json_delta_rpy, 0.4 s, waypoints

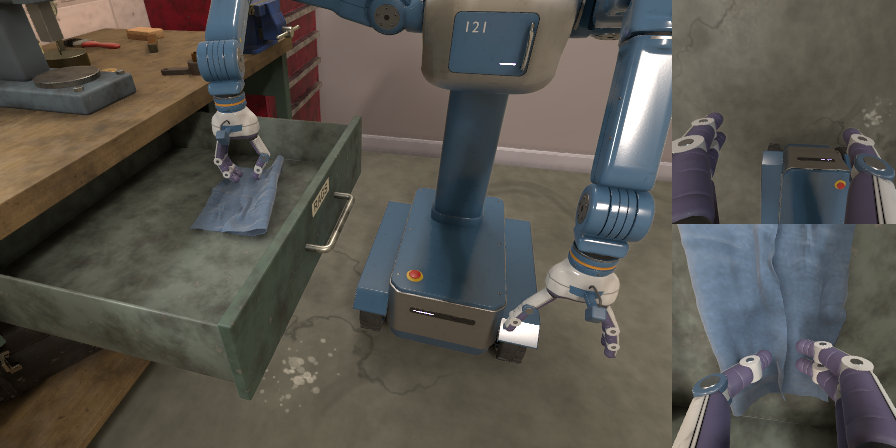R 431 -461 662, -2 3 -100, 24 -97 -3, 25, tips 0 -22 145, 12 21 146, -12 20 146. L 589 176 540, 5 -1 -100, 1 -100 1, 126, tips 0 75 145, 12 -74 147, -12 -74 147. Camera 1103 -30 1085, -76 -26 -59, -30 95 -3

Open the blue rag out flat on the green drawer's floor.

{"right": {"position": {"x": -0.2, "y": 0.0, "z": -19.0}, "rotation": {"roll": -0.1, "pitch": 0.1, "yaw": 0.0}, "grip": 0.21, "thumb": {"thumb_x": 0.0, "thumb_y": 0.2, "thumb_z": -0.5}, "index": {"index_x": 0.0, "index_y": 0.5, "index_z": 0.1}, "middle": {"middle_x": 0.0, "middle_y": 0.5, "middle_z": 0.1}}, "left": {"position": {"x": 0.2, "y": 0.1, "z": -0.3}, "rotation": {"roll": 0.1, "pitch": 0.0, "yaw": 0.0}}}
